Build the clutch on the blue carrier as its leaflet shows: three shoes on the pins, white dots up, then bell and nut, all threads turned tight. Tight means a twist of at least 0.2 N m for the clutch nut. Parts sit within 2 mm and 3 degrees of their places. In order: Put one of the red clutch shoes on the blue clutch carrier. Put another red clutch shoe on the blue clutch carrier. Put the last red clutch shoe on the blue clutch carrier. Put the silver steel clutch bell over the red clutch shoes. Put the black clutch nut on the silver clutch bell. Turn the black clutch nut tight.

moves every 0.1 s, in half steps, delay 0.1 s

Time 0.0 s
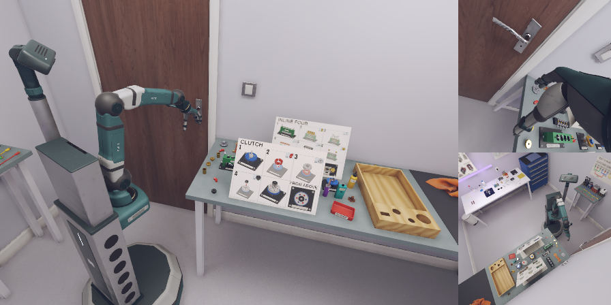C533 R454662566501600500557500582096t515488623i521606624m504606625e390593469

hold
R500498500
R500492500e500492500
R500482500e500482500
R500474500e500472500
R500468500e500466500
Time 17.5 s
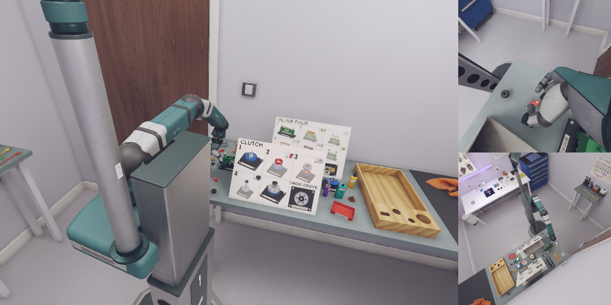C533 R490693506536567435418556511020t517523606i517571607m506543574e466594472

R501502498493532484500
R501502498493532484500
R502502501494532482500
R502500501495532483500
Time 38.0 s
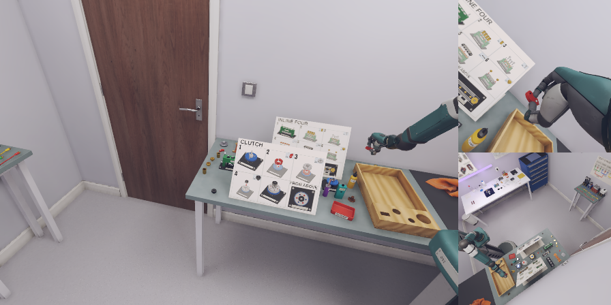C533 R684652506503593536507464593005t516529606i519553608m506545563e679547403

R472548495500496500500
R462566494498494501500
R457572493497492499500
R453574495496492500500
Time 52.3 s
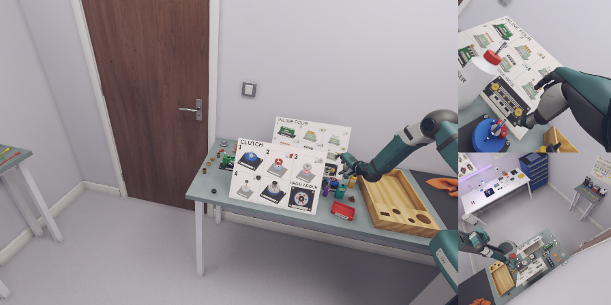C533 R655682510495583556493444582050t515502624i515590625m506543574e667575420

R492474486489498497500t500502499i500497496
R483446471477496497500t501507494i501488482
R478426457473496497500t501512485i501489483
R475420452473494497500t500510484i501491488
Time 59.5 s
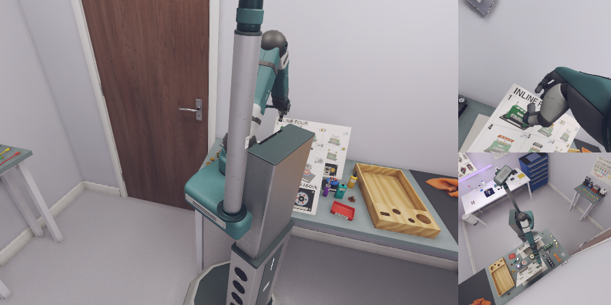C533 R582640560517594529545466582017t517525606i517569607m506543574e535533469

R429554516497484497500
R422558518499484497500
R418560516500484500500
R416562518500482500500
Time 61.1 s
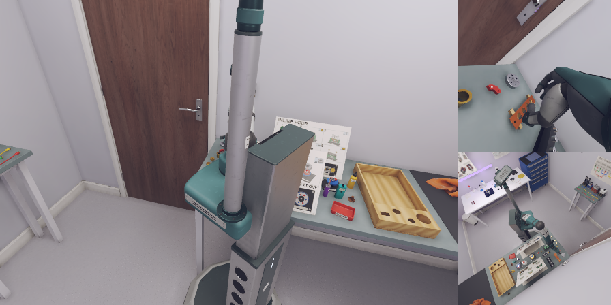C533 R512694577516596522479482596017t517525606i517569607m506543574e513566505

R433546517486474487500
R445538513487478487500
R468522508494486494500
R487506502
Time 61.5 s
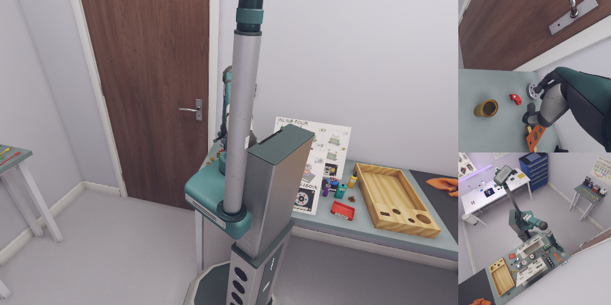C533 R501702580522596516463493593017t517525606i517569607m506543574e507573508

R496498499500500500500
hold
R498504499500500500500
R498524499
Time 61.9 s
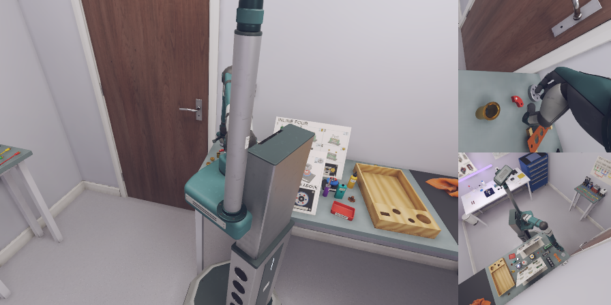C533 R501702579521596516463493593017t517525606i517569607m506543574e506573508

R496542499
R496544499
R498534499
R500524500
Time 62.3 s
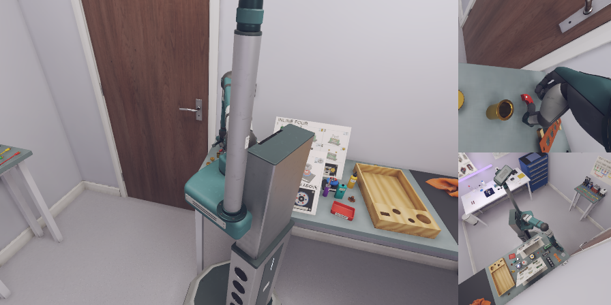C533 R500710579521596516463493592017t517525606i517569607m506543574e506580510

R500518500
R498510499
hold
hold
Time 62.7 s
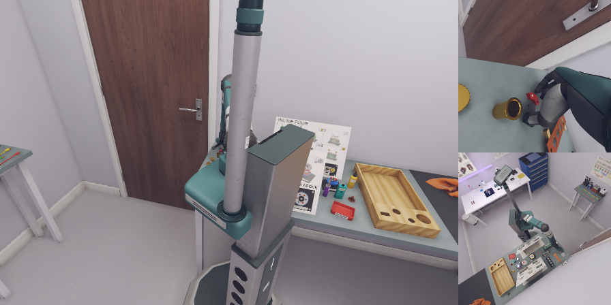C533 R500713579521596516463493592016t516525606i517569607m506543574e506582511

Rt501505500i500495500
hold
Ri500495500
Ri501495500
Ri501495500
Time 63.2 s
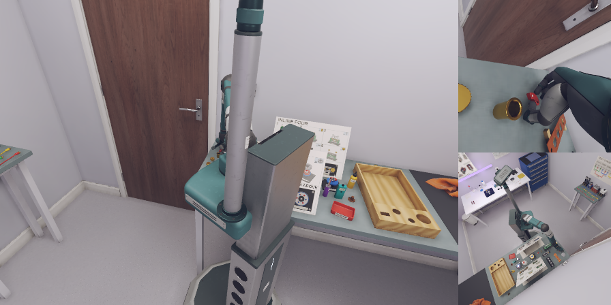C533 R500713579521596516463493592010t517529606i518565608m506543574e506582511

Rt501502500i501495500
Rt500503500i500495500
Rt500504500i500495500
Ri500495500
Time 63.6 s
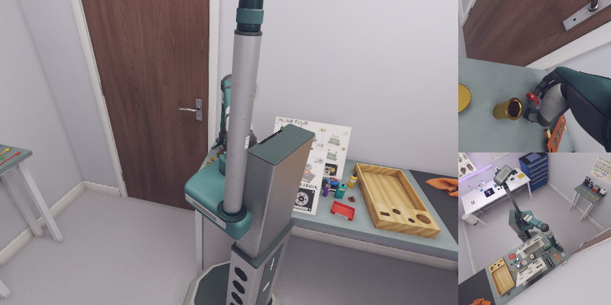C533 R500713579521596516463493592004t517532606i518558608m506543574e506582511

Rt501500500i500499499
Rt501504498i501496497m500500498
Rt501507496i502493495m500500497
Rm500500497
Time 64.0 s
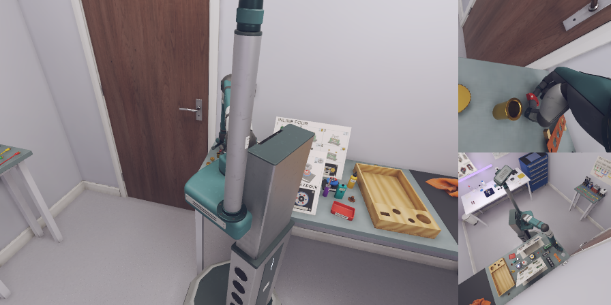C533 R500713579521596516463493592002t518533606i519557608m506543573e506582511

R500494500t500508496i501491495m500500497
R500486500m500500497
R500476500i501491496m500500497
R500472500m500500497
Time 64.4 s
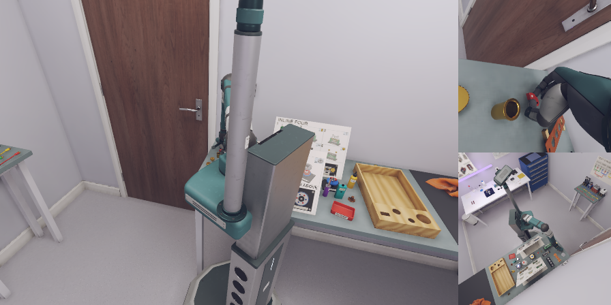C533 R500711579521596516463493592002t518533606i518557608m506543569e506580510

R500480500
R500494500498500499500i502491495m500500497
hold
hold
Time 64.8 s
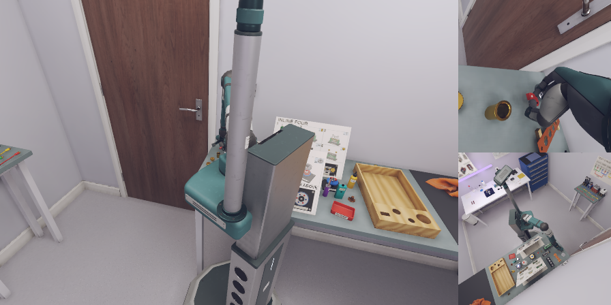C533 R500708579521596516463493592002t518533607i519557608m506544565e506577509

R476482502509500505500m500501498
R449464506515500512500
R431456504518502517500
R421456502521502520500
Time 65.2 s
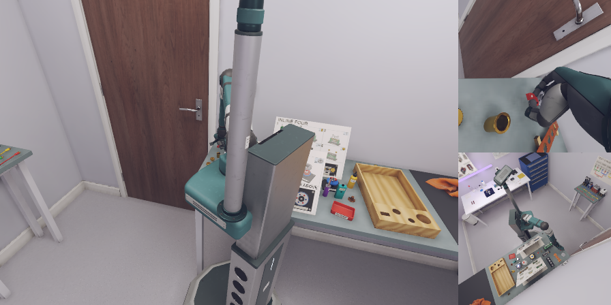C533 R495704580517596521463487592002t518533606i519557608m506544563e503575508

R416456499518500521500
R412458493514498522500
R410460490510498520500
R412466487504496518500
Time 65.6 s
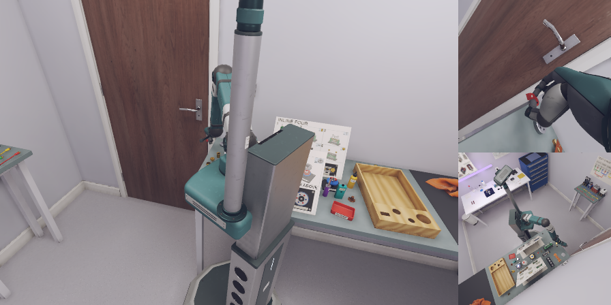C533 R474693580501594534467468589002t518534606i519557608m506545563e493570504

R409464488501492515500
R408464485501490511500
R407464487499488508500
R406464489498488506500
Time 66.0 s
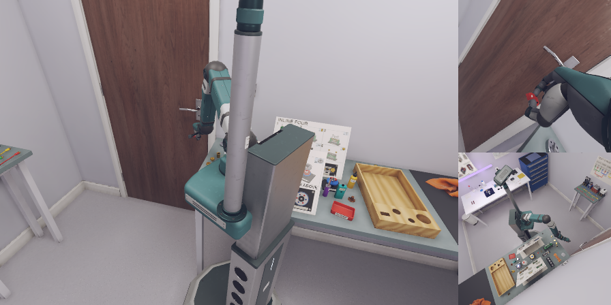C533 R454685577489593535465464586002t518534606i519557608m506545563e485566500

R408462492499486504500
R416462492499488502500
R447476494499492502500
R480492497
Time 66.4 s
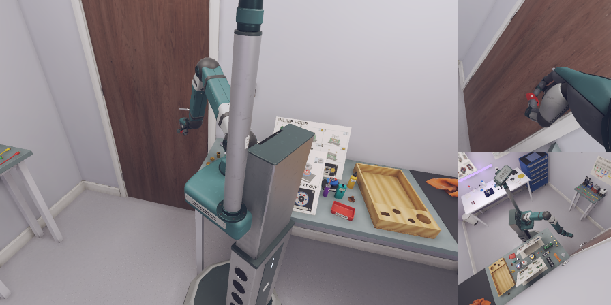C533 R437678576484593533459464584002t518534606i519557608m506545563e480563496

hold
hold
hold
hold
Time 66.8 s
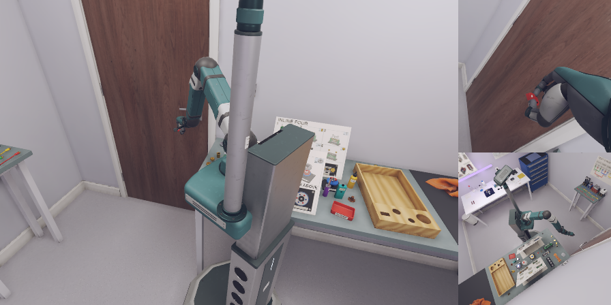C533 R435677576484593533458463583002t518534606i519557608m506545563e479563495

B499500500
B496500501
B493500502
B489500502
B484500503
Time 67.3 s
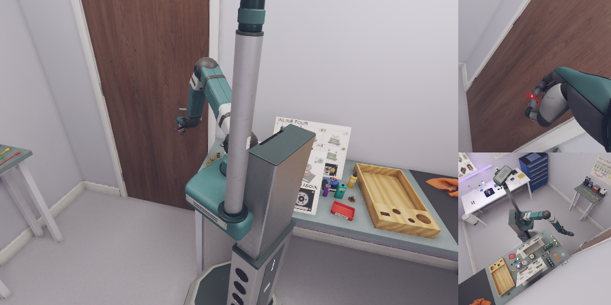C533 R436677574483593533458463583002t518534606i519557608m506545563e481563493

B480500503
B476500504
B473500505
B469500506
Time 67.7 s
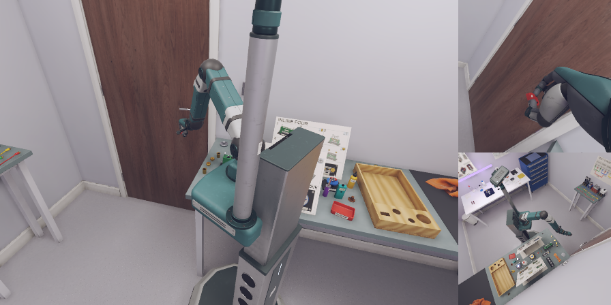C533 R440677568483593532457463583002t518534606i519557608m506545563e486563488

B465500506
B462500507
B459500508
B455500509
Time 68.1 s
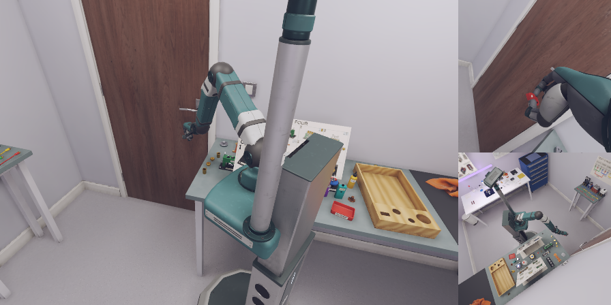C533 R449677556483593532456463582002t518534606i519557608m506545563e496563477

B452500509
B449499510
B446499511
B443499509
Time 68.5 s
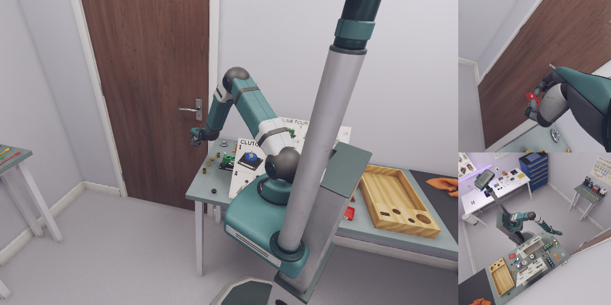C533 R460677540482593532453463580002t518534606i519557608m506545563e510563463

B441499509
B439499511
B436499511
B433499511
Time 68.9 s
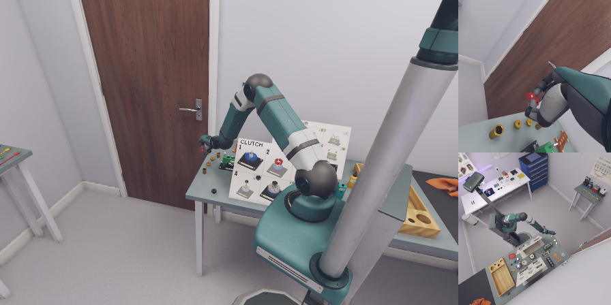C533 R478677519481593531450463579002t518534606i519557608m506545563e533563441

B432499512
B431499512
B429499512
B428499512
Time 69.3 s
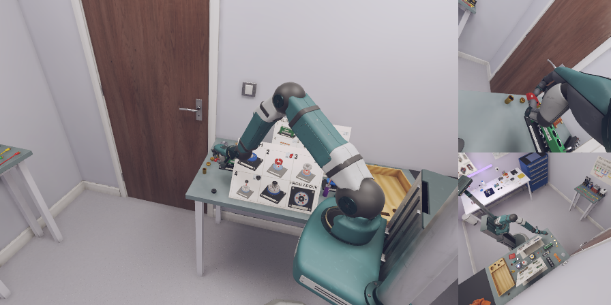C533 R495677500479593530448463577002t518534606i519557608m506545563e549563426

B427499513
B426499513
B425499513
B425499514
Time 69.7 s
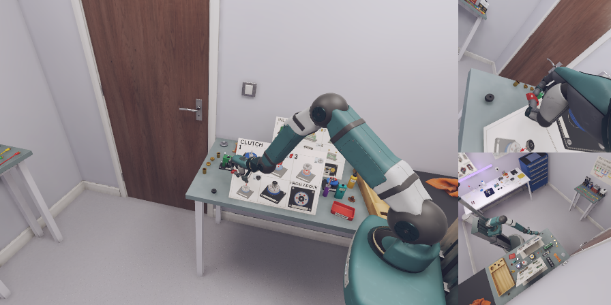C533 R519677475478593529444463575002t518534606i519557608m506545563e580563401

B425499514
B425499513
B425499513
B425499514
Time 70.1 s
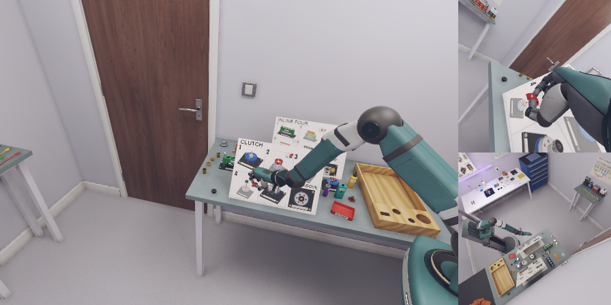C533 R539677456477593529442463572002t518534606i519557608m506545563e599563387

Rt501508495 B426499514
B427499513
B428499513
B430499512
